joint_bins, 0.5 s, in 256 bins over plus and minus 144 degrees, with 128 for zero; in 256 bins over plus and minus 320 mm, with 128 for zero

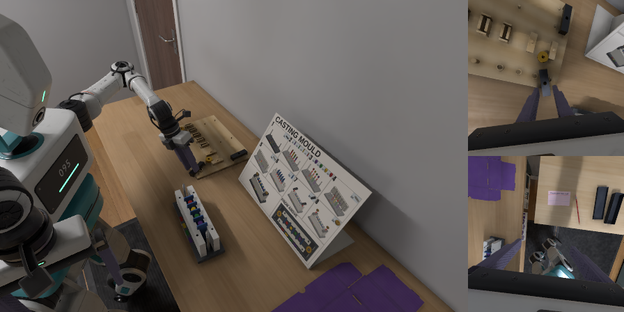R joints 144 62 -101 110 -52 115 -71, 320 -300 313, 0 0 -100, -82 -57 0, 128. L joints 89 84 -94 135 -107 72 -68, 390 307 40, 33 -7 -94, 80 -51 32, 35. Torso joints 330. Base. Camera 599 -490 822, -4 74 -67, 100 6 0

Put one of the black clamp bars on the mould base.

128 128 128 128 128 128 128 255 127 127 127 127 127 127 128 1 128 128 128 128
